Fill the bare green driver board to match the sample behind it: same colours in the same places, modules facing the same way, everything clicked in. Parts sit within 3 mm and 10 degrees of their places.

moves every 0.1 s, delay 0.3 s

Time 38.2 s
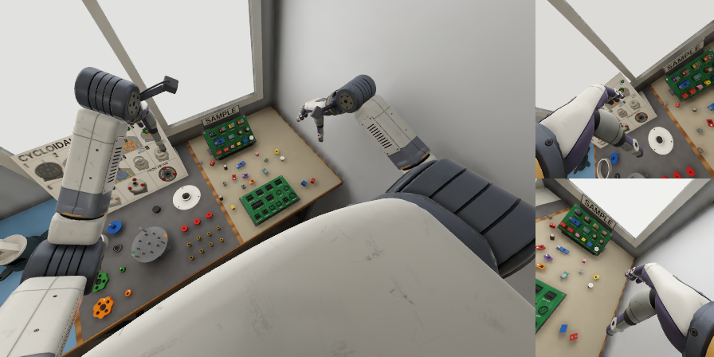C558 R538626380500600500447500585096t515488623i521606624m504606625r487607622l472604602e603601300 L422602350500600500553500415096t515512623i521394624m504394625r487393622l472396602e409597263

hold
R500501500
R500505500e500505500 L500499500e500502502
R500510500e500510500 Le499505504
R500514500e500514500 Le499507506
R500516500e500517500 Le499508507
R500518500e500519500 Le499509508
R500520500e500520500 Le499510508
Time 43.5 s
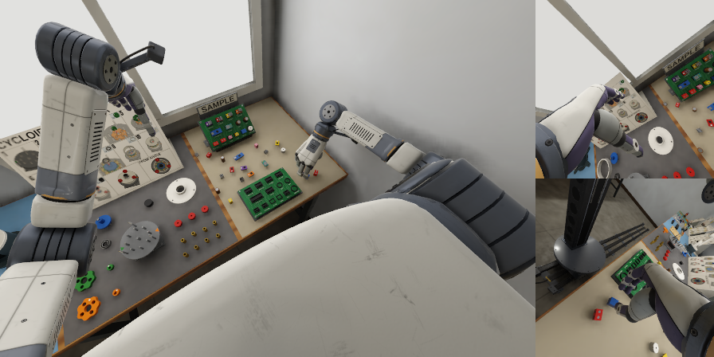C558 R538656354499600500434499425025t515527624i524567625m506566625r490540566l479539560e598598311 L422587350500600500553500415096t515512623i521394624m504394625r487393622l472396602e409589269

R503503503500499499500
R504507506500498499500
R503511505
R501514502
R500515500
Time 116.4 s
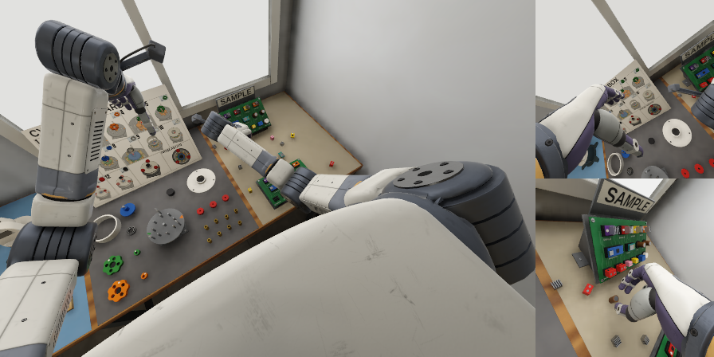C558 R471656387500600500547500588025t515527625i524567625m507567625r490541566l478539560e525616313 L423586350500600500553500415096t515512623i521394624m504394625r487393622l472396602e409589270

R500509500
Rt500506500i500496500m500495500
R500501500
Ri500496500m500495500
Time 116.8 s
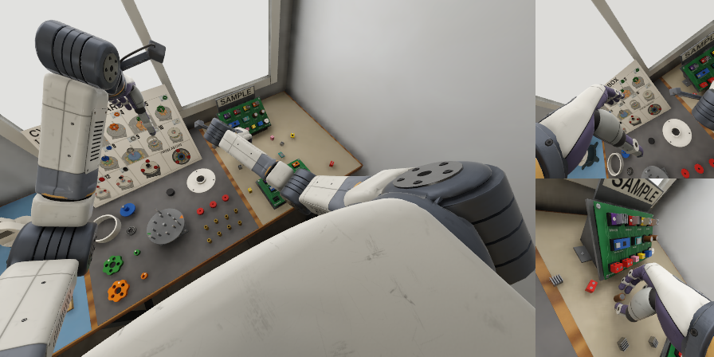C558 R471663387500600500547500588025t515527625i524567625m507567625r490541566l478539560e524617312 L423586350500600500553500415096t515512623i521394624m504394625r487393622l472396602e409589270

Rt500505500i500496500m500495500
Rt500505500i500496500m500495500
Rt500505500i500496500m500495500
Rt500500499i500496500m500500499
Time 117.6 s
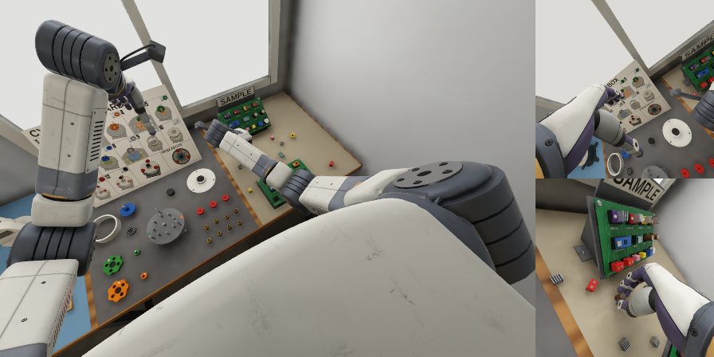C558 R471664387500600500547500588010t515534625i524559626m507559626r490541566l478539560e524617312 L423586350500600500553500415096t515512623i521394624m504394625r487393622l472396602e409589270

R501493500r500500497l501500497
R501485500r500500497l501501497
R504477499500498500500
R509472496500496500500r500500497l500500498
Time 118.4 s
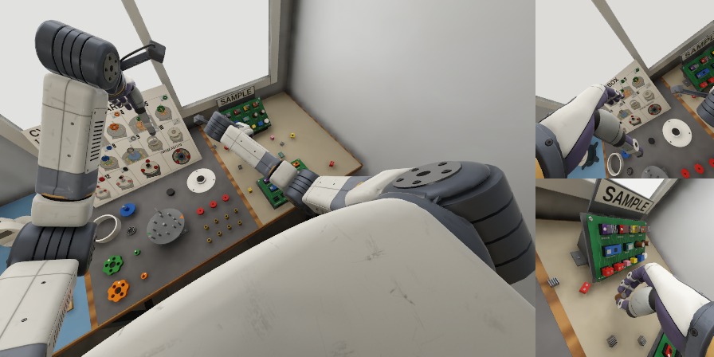C558 R472655387500600500545500590008t515536624i524560625m506559625r491540560l479540554e527617312 L423586350500600500553500415096t515512623i521394624m504394625r487393622l472396602e409589270

R561501475500472500500t500513496e590500479
R561500475500473501500r500501499l500501499e590489478
R560500475499473500500i499494498e590477478
R560500476499473500500r500501499l500501499
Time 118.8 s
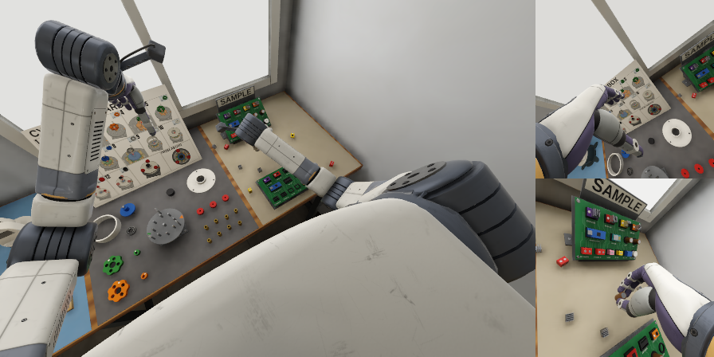C558 R490650380500600500519500598008t515536624i523560625m506559626r490541558l479540552e553621309 L423586350500600500553500415096t515512623i521394624m504394625r487393622l472396602e409589270

R560503476499472500500
R558506477500474501500
R549511480500477501500
R538515484500483500500
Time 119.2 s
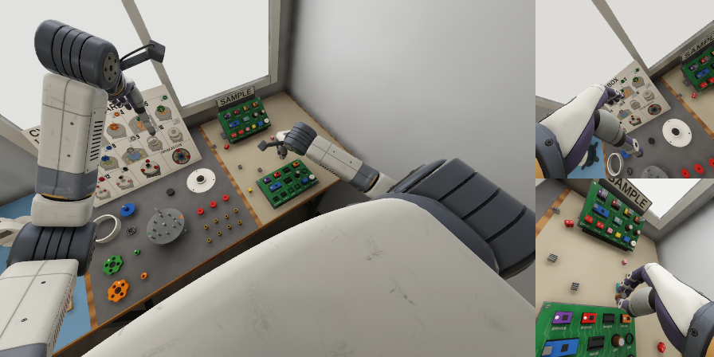C558 R514650370500600500481500598008t515536624i523559625m506559625r490542557l478541551e588613300 L423586350500600500553500415096t515512623i521394624m504394625r487393622l472396602e409589270

R524515491499489500500
R512513496499495500500
R504507500
hold
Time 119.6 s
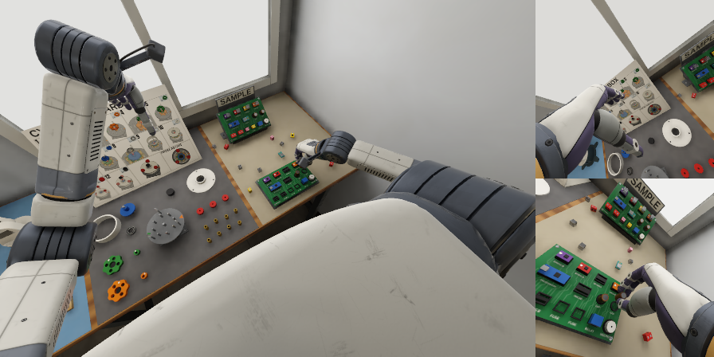C558 R535655361500600500449500586008t515536624i523559625m506559625r490542556l478542551e613592293 L423586350500600500553500415096t515512623i521394624m504394625r487393622l472396602e409589270

hold
hold
R501502499
R501503499
R501504499
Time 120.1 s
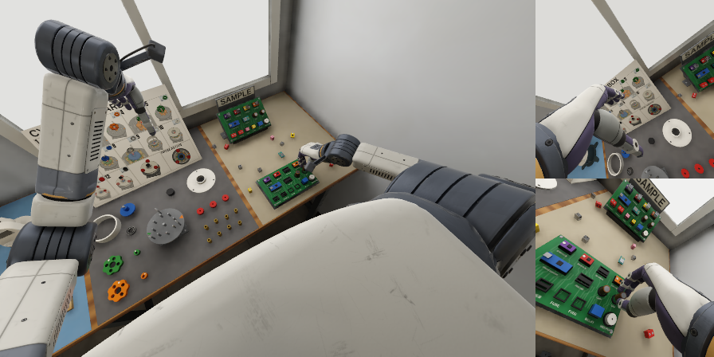C558 R537657360500600500447500585008t515536624i523559625m506559625r490542556l478542551e615589292 L423586350500600500553500415096t515512623i521394624m504394625r487393622l472396602e409589270

R501504500
R501504500
R500503500
R500502500
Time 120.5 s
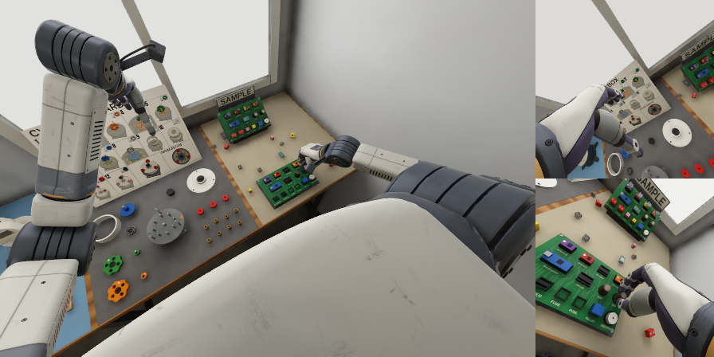C558 R537658360500600500447500585008t515536624i523559625m506559625r490542556l478542551e615590291 L423586350500600500553500415096t515512623i521394624m504394625r487393622l472396602e409589270

R500502500
R500502500
hold
hold
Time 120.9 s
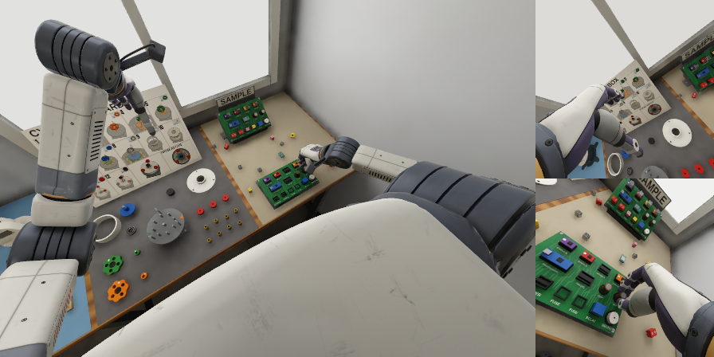C558 R538659360500600500447500585008t515536624i523560625m506559625r490542556l478542551e615590291 L423586350500600500553500415096t515512623i521394624m504394625r487393622l472396602e409589270

hold
R500504500t501520492i498490496m500490495r500501500l500500501
R500506500t502528488i498486495m499486494
R500509500t502529487
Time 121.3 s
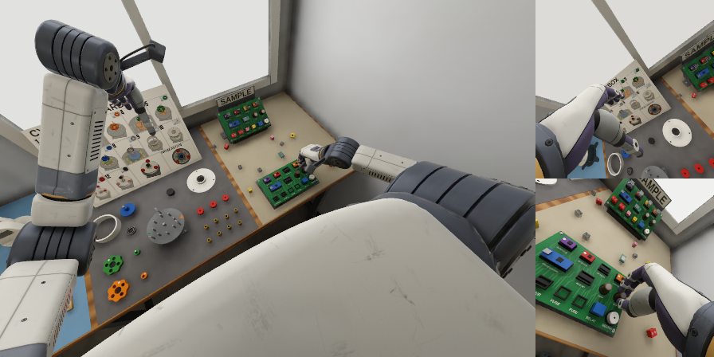C558 R538660360500600500447500585008t515536624i523559625m506559625r490542556l478542551e615591291 L423586350500600500553500415096t515512623i521394624m504394625r487393622l472396602e409589270

R500512500i498487495m499486494
R500514500l500500499
R500515500t505529487m501487493
hold
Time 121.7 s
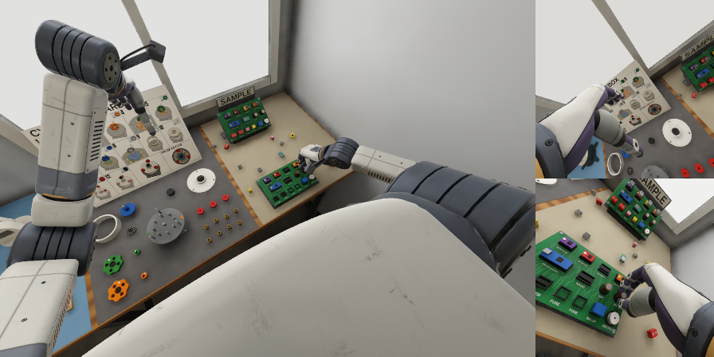C558 R537660361499600500447499585006t514537624i524558625m505558625r490543556l478542551e615591292 L423586350500600500553500415096t515512623i521394624m504394625r487393622l472396602e409589270

R501514500
R500509499
R500504499
R500500499
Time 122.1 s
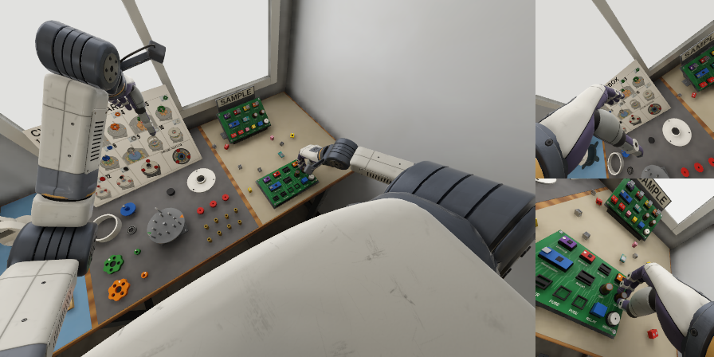C558 R537661362500600501447499585006t514536624i524557624m507558625r490543556l478542551e614592292 L423586350500600500553500415096t515512623i521394624m504394625r487393622l472396602e409589271

R500498499
R500497499
R499498499
R499498499
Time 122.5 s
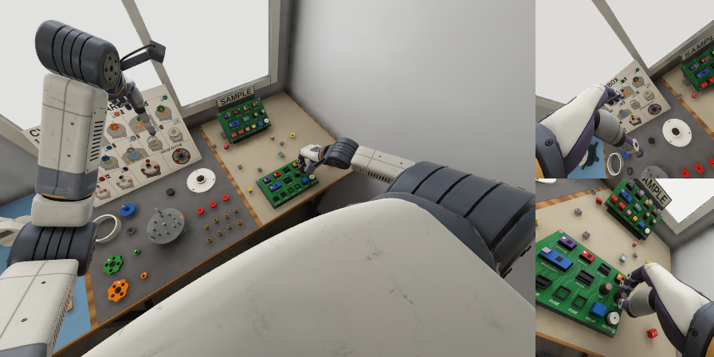C558 R538660360500600500447500585006t515536624i524558625m507558625r490543556l478542551e615591291 L423586350500600500553500415096t515512623i521394624m504394625r487393622l472396602e409589270

hold
Rt504528487m498484492
Rt503524490i497490496m498487494
R499499499t503521492i498491497m498488495
R499500500t501511497i499496499m500494498
R500500500t501500500i501500500m501500500
Rt500498500i500502500m501503500
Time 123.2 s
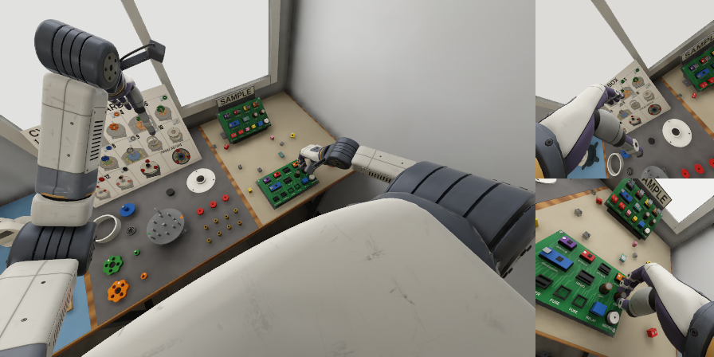C558 R538660360500600500447500585007t514537624i524559625m506559626r490543556l478542551e615591291 L423586350500600500553500415096t515512623i521394624m504394625r487393622l472396602e409589270

Rt500497500i500504500m501505500
Rt500493500i500507500m500507500r500499502l500499501
Ri499506500r500498504l501498505
Ri499502500m499502499r500499503l501499504
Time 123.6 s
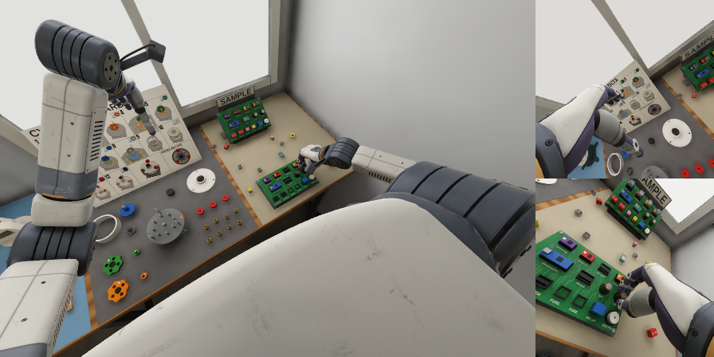C558 R538660360500600500447500585010t515535625i525560625m507560626r490543556l478542551e615591291 L423586350500600500553500415096t515512623i521394624m504394625r487393622l472396602e409589270

Rt501499499r500499506l501498504
R500498500t501500500m500499500l501499504
R500493500r500499505l501499504
R502486501500499500500r500500502
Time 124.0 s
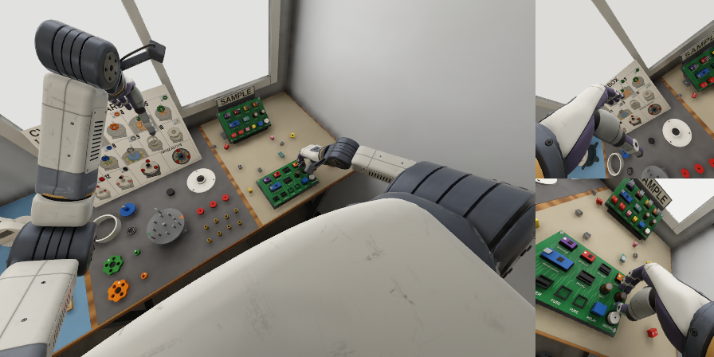C558 R538660360500600500447500585023t514528625i524566625m507566625r490541560l478540555e615591291 L423586350500600500553500415096t515512623i521394624m504394625r487393622l472396602e409589270

R506480502500497500500r500500502
R516480505500491500500t500499500i500501500m500501500
R529483509500483500500l500500501
R534490512500479500500e515433523
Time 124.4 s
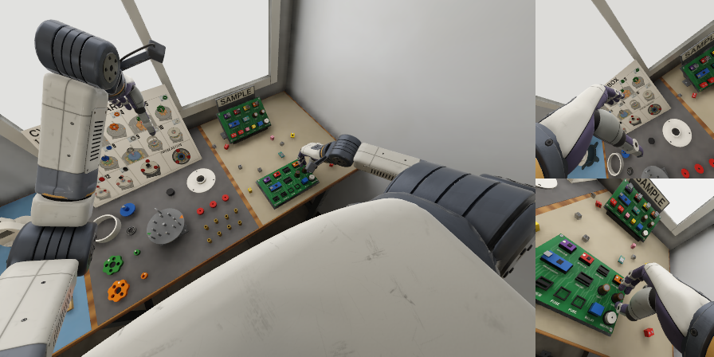C558 R538656360500600500446500584022t515528625i524565625m507565625r490540565l479539559e616589292 L423586350500600500553500415096t515512623i521394624m504394625r487393622l472396602e409589270

R532496512500480500500e506452518
R528501511500483500500e502473510
R528503511500484500500e501491502
R530506511500483500500e500512494
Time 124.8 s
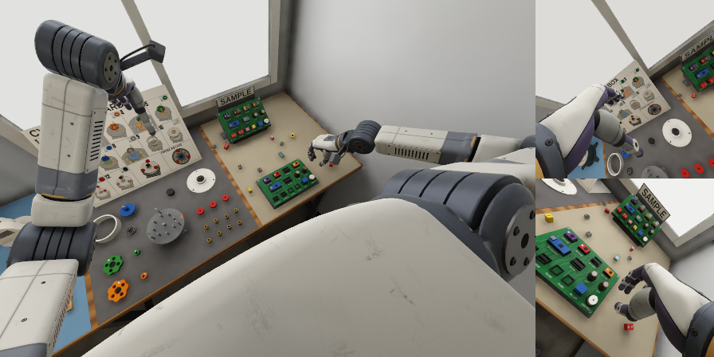C558 R549651363500600500429500570024t515527625i524566625m507566625r490541566l479539560e622567299 L423586350500600500553500415096t515512623i521394624m504394625r487393622l472396602e409589270

R532512511500482500500e498525491
R525515508500484501500
R514513505500490501500
R505509502
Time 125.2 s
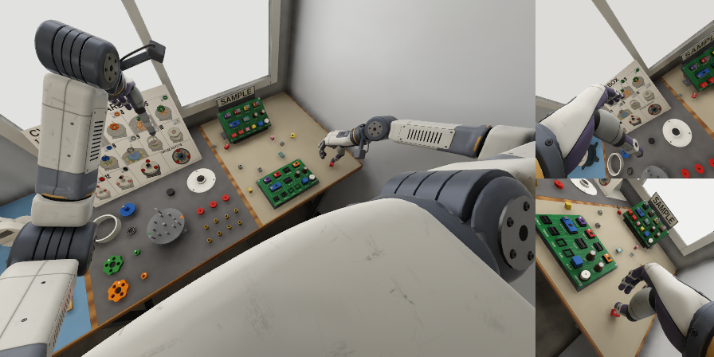C558 R561652368500600500415500552024t515527625i524566625m507566625r490541566l479539560e623563300 L423586350500600500553500415096t515512623i521394624m504394625r487393622l472396602e409589270

hold
hold
hold
hold
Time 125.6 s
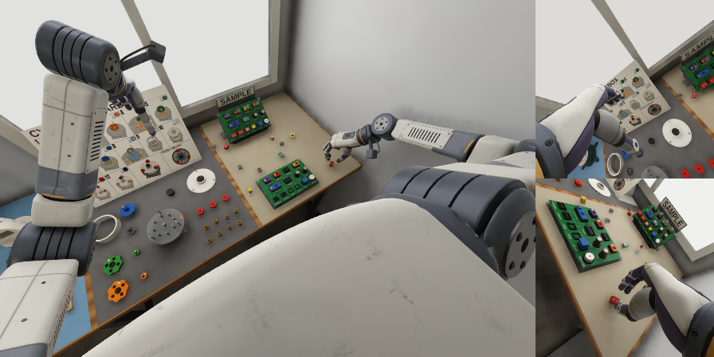C558 R566657370499600500409499542024t515527625i524566625m507566625r490541566l479539560e622571298 L423586350500600500553500415096t515512623i521394624m504394625r487393622l472396602e409589270

hold
hold
R501509500
R502517500
R502520500
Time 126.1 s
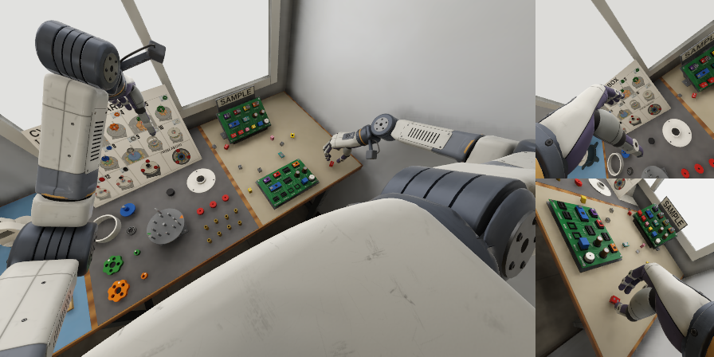C558 R566657370499600500409500542024t515527625i524566625m507566625r490541566l479539560e621571298 L423586350500600500553500415096t515512623i521394624m504394625r487393622l472396602e409589270

R501515501
R501509500
R500504499t500506500i500496500m500495500
hold
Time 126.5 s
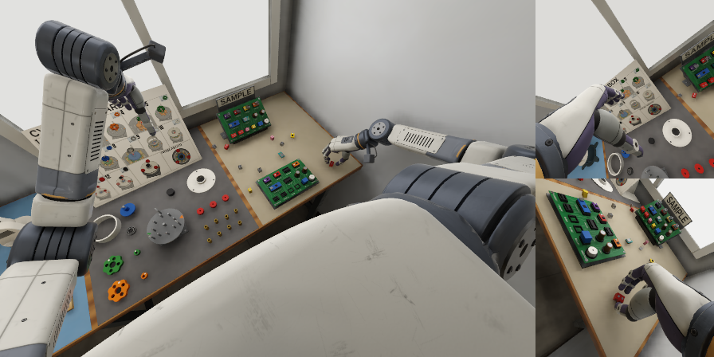C558 R567663370499600500409500542024t515527625i524566625m507566625r490541566l479539560e620574298 L423586350500600500553500415096t515512623i521394624m504394625r487393622l472396602e409589270

R500501500t500506500i500496500m500495500
Rt500505500i500496500m500494500
Rt500505500i500496500m500495500
Rt500500499i500498500m500499499
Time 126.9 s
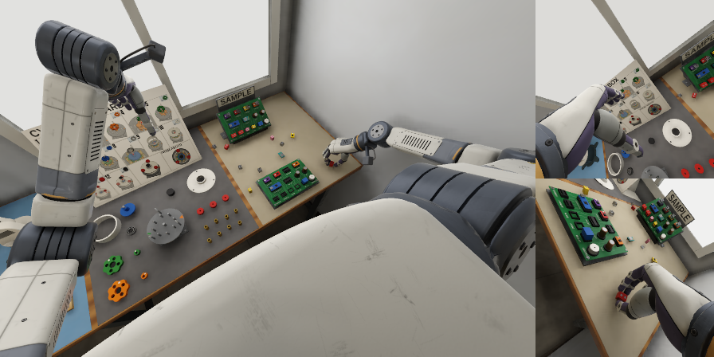C558 R567665370499600500409500542015t515532625i524562625m507562625r490541566l479539560e620576298 L423586350500600500553500415096t515512623i521394624m504394625r487393622l472396602e409589270

Rt500506498m499498498r500500499l500501499
Rt501511496i499497498m499496497r500500497l500501498
R500499500t501515495i499495498m499494497l501500497
R500492500m500494498r500500497l501500497e503489503
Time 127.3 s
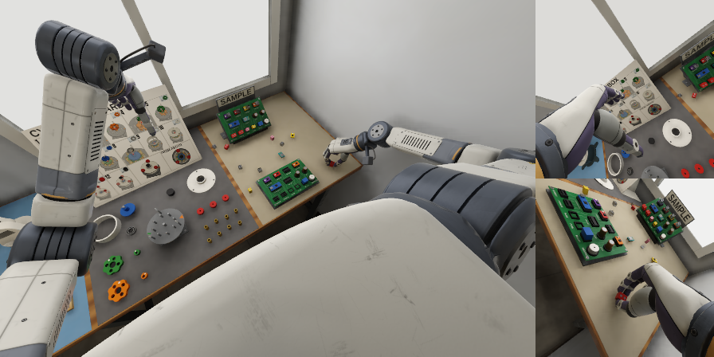C558 R567665370499600500409500542012t515533625i524560626m507560626r490541566l479539560e620576298 L423586350500600500553500415096t515512623i521394624m504394625r487393622l472396602e409589270

R499484500t501512496r500500497e505482504
R496475498500501499500i499494498r500500497l501500498e507477502
R491471494500503500500m499493497r500500497l500500498e509477495
R479473485500507500500e508487489
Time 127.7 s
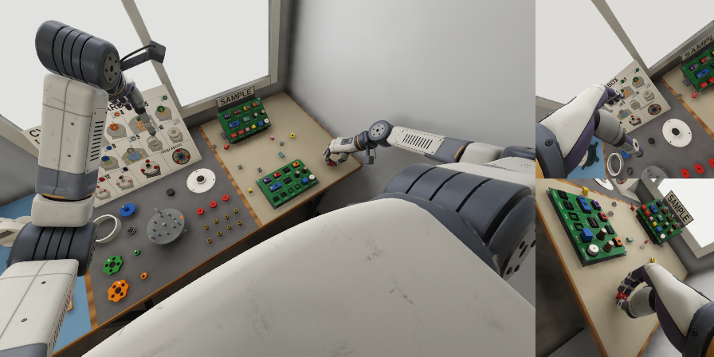C558 R567663370500600500409500542009t515536624i524561625m506560625r490540563l479539556e620575298 L423586350500600500553500415096t515512623i521394624m504394625r487393622l472396602e409589270

R466479476500511500500r500501497l500500498e507501481
R456487469500514500500e503517477
R453495466500515500500r500501498l500501498e498531475
R449499464500517500500e490548472
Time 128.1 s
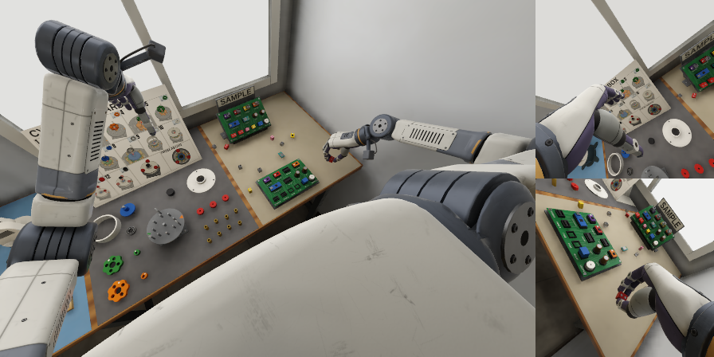C558 R563654367500600500411500546009t515536624i524561625m506559625r490540560l479539554e623567297 L423586350500600500553500415096t515512623i521394624m504394625r487393622l472396602e409589270

R446500463500518500500t500512496r499501498e480561469
R444502462500519500500
R444504462500519500500r499501499l500501499
R450509467501517501500
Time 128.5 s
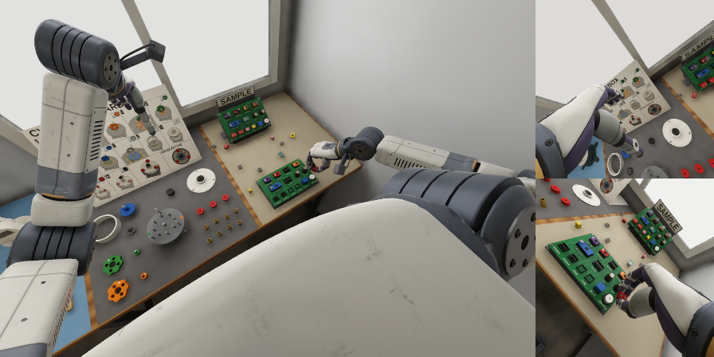C558 R542650352500600500424500565009t515536624i523561625m506559625r490541557l479540552e622578287 L423586350500600500553500415096t515512623i521394624m504394625r487393622l472396602e409589270

R459514473501513501500
R474516482500508500500
R486514490500504500500
R495509497
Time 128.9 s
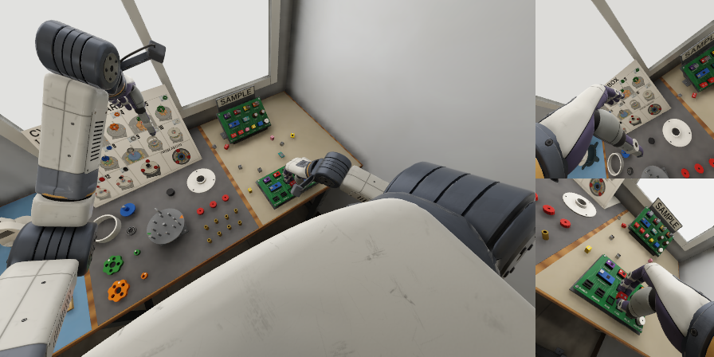C558 R521653338499600500442500581009t515536624i523560625m506559625r490542556l478541551e607605274 L423586350500600500553500415096t515512623i521394624m504394625r487393622l472396602e409589270

hold
hold
hold
hold
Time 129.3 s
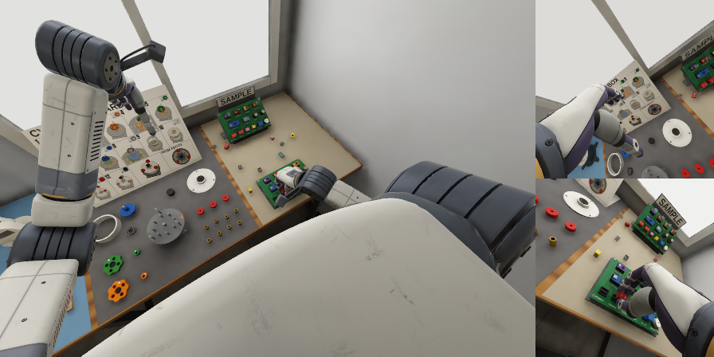C558 R516657334499600500447499585009t515536624i523560625m506559625r490542556l478541551e599614268 L423586350500600500553500415096t515512623i521394624m504394625r487393622l472396602e409589270

hold
R501500500
hold
R501500500
R500500500500501499500
hold
R500500500500500500500
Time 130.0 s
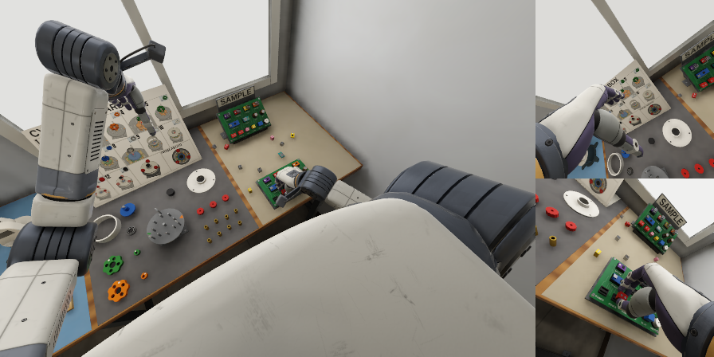C558 R516657334499600500446500584009t515536624i523560625m506559625r490542556l478541551e599613268 L423586350500600500553500415096t515512623i521394624m504394625r487393622l472396602e409589270

R500501500
R499502499500499500500
R498503499500499500500
R498503499500499500500
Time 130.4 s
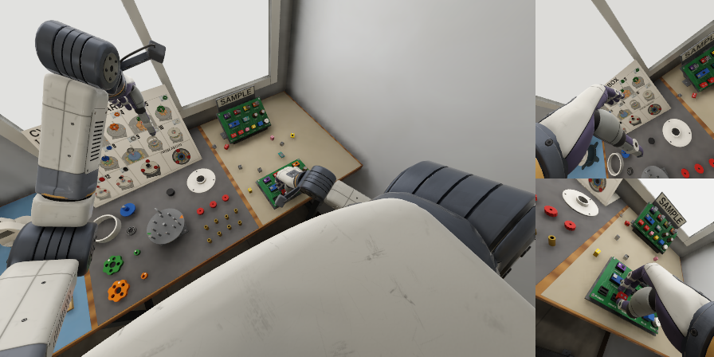C558 R516657334500600500447500585009t515536624i523560625m506559625r490542556l478541551e598614268 L423586350500600500553500415096t515512623i521394624m504394625r487393622l472396602e409589270

R499504500
R500504500
R501504500
R500503500
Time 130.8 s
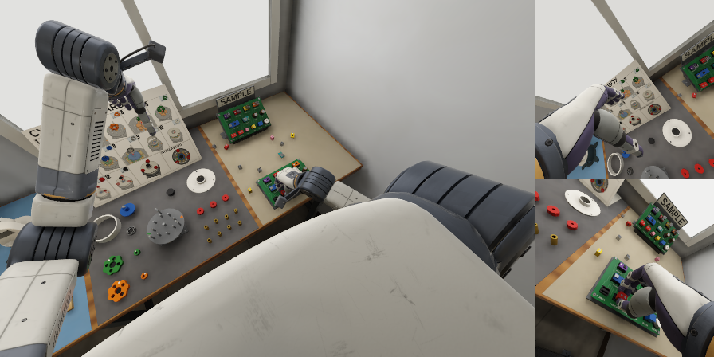C558 R515658334500600500446500584009t515536624i523560625m506559625r490542556l478541551e598614268 L423586350500600500553500415096t515512623i521394624m504394625r487393622l472396602e409589270

R500503500
R500502500
hold
hold
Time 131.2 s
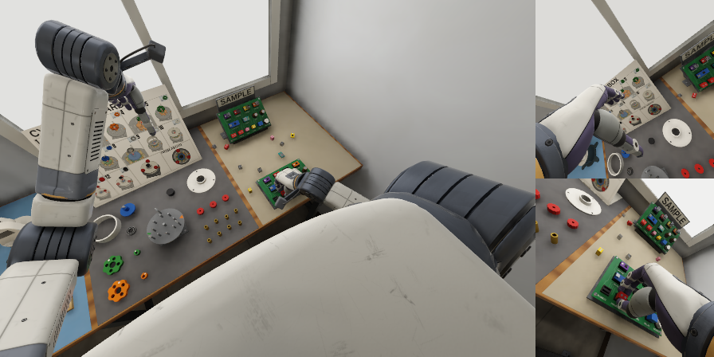C558 R515660334500600500446500584009t515536624i523560625m506560625r490542556l478541551e598614268 L423586350500600500553500415096t515512623i521394624m504394625r487393622l472396602e409589270

R500503500t500514495i499492497m500492497
R500506500t502523491i498487496m500488495
R500509500t502527489i498486495m500486494
R500511500t503528488r500501500
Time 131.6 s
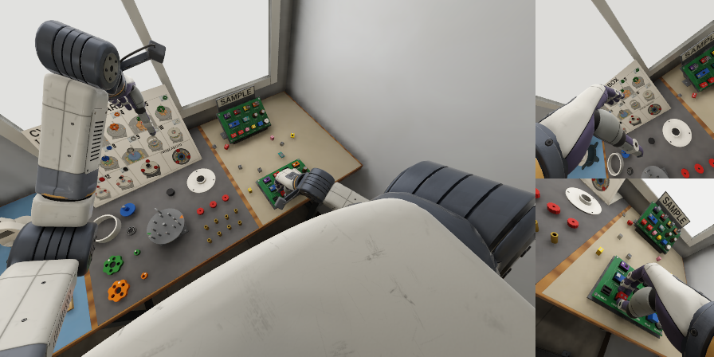C558 R515660334500600500446500584009t515536624i523560625m506560625r490542556l478541551e598614268 L423586350500600500553500415096t515512623i521394624m504394625r487393622l472396602e409589270

R500513500m499488494
R500514500t504529487i498489496m498487494
R500514500
hold
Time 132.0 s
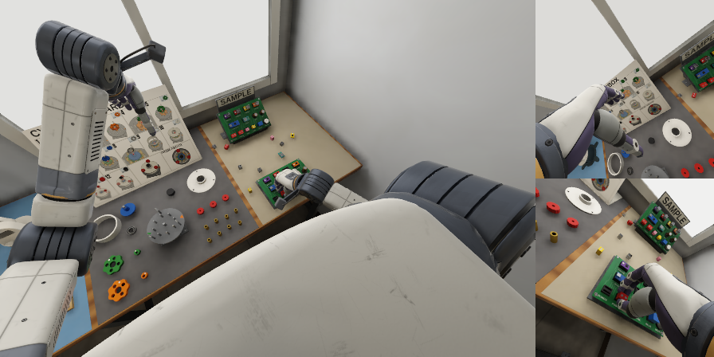C558 R515661335500600501446499584008t514535624i524558624m507558625r490543556l478541551e597614268 L423586350500600500553500415096t515512623i521394624m504394625r487393622l472396602e409589270

R501509500
R501503499
R501500499
R501498499
